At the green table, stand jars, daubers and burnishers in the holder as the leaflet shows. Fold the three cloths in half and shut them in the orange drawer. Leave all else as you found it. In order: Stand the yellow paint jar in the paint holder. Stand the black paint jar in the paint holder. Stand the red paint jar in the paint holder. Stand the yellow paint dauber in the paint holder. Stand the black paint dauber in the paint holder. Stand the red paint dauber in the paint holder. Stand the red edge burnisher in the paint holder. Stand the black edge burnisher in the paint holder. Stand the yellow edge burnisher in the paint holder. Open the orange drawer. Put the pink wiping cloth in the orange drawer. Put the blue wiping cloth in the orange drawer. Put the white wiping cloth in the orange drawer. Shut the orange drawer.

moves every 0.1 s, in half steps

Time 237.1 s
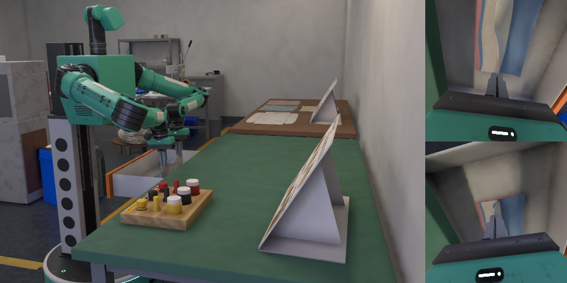C512 R443622669506600498404506528002e429549579 L458622717506600498404506528002e478560806

R463534511498500496500 L463532511
R465534512e501526510 L463534511500500496500
R463536511500500496500e498528511 L463534511500500496500
R464534509499500495500e498528511 L464532509498500496500
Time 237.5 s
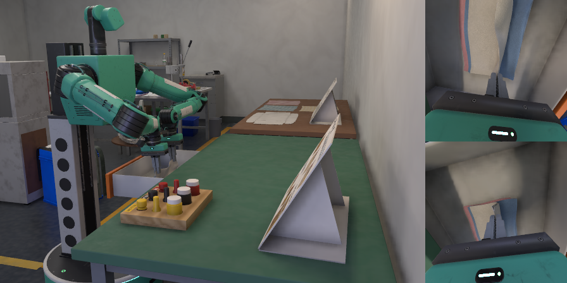C512 R436630671509600497404509528002e429555582 L450630719509600498405509528002e475566807

R464532509 L466532510498500496500
R463532511499500497500 L466532510e489520498
R466530510500500496500 L466528510499500497500
R470524507499500495500 L470522507498500496500
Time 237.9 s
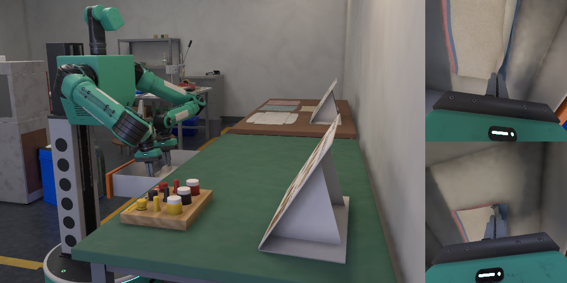C512 R429637673511599497405512528002e428562584 L443636721511599497405511528002e472571807

R475518506 L474518508
R480512506 L481512505499500497500
R486508503499500497500 L486508503
R492504502 L490504501499500497500
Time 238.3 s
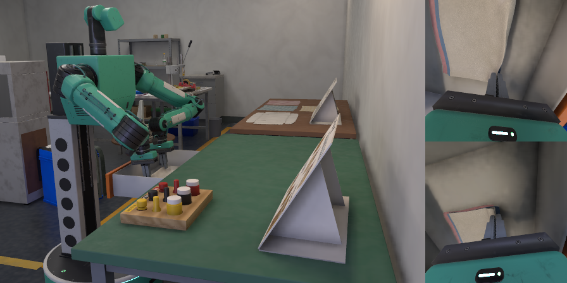C512 R425639674513599496405514528002e428566586 L440639722513599496405513528002e470574807

R495502501
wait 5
L500500500
hold
hold
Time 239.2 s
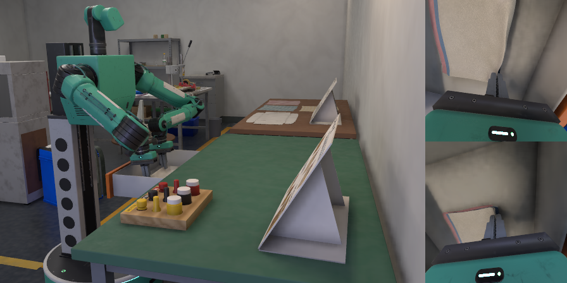C512 R425639675513599496405514528002e428567586 L440639722513599496405514528002e470574807

L499498502
hold
hold
R498498499500500500514 L498498499500500500514
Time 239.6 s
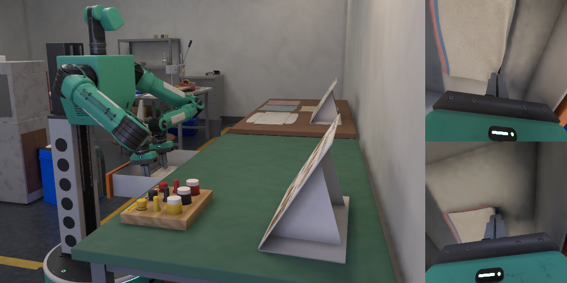C512 R425639675513599496405514528002e428567586 L440639722513599496405514528002e470574807

R498498499500500500508 L498498499500500500508
hold
hold
R497498501500500500510 L497498501500500500510
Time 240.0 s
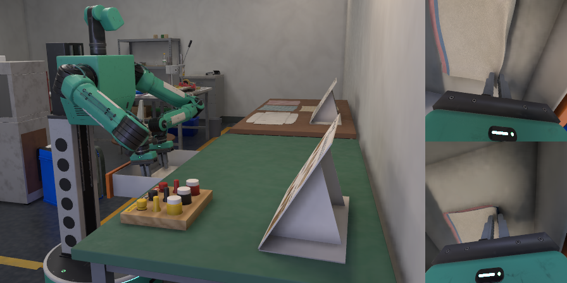C512 R425639674513599496405514528010e428566586 L440639722513599496405514528011e470574807

hold
R497498501500500500514 L497498501500500500510
R497496501 L496496500
R495496501500500500508 L496496500501500498508
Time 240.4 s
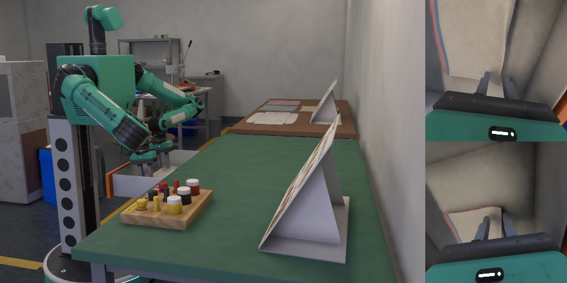C512 R424639675513599496405514528038e428566586 L439639722513599496405514528038e470574807

R496494500 L496494500
R497494501 L497494501
L497494501
hold
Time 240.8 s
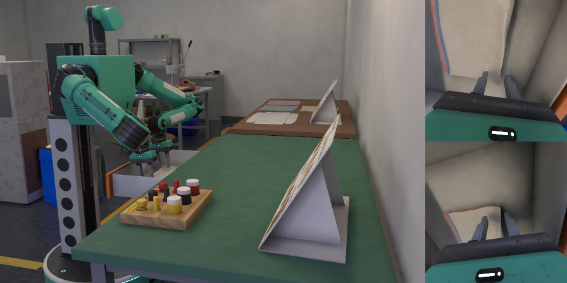C512 R424638675513599496405514528038e428566586 L439638722514599496405514528038e470574807

hold
R498494499 L498496499
R498490499 L498492499499498502500
R497484501502500501500 L497484501501498503500
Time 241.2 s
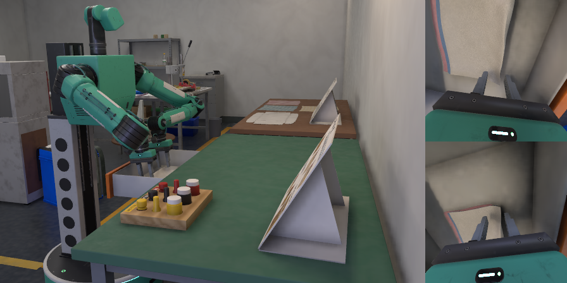C512 R424637675513599496405513528038e428566586 L439637722513599496405513528038e470574807

R499480502501500503500 L499478502502500504500
R501470498501500505500 L502472501501500505500
R504462498501500505500 L504464500501500505500
R507456497503500507500 L507456497503500507500
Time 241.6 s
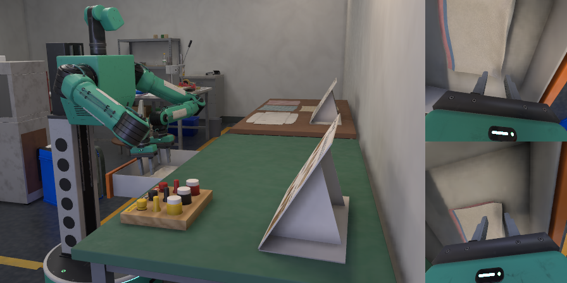C512 R425630674509600497404510528038e429562585 L440630722509600497404509528038e472571808

R511452497503500507500e509460489 L510452495503500507500
R516448496502500508500 L515450495502500508500
R518446494502500508500 L518448497502500508500e519460500
R515452495502500508500 L516454496502500508500
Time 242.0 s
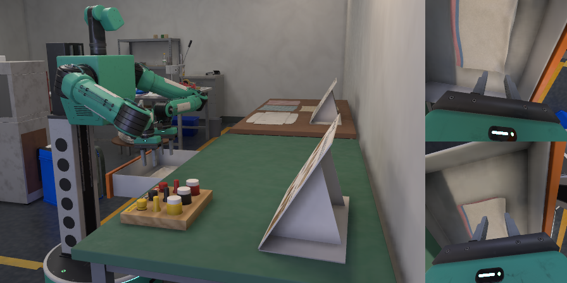C512 R428620673504600499404504528038e430554582 L443620721503600498404503528038e475565807

R512460496503500507500 L512460496503500507500
R508472498501500505500 L508472498
R505480499 L505482499501500503500
L501492498
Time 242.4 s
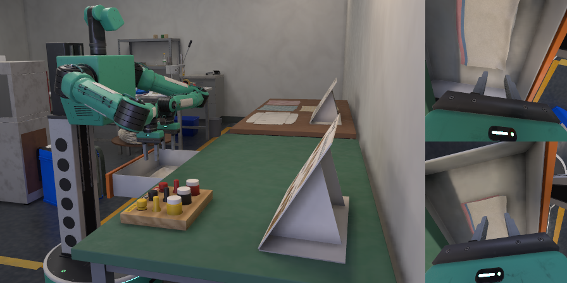C512 R430614673500600500404500528038e430550581 L445615721500600500404500528038e477560807

hold
L498498499
hold
B499500500
B492500500
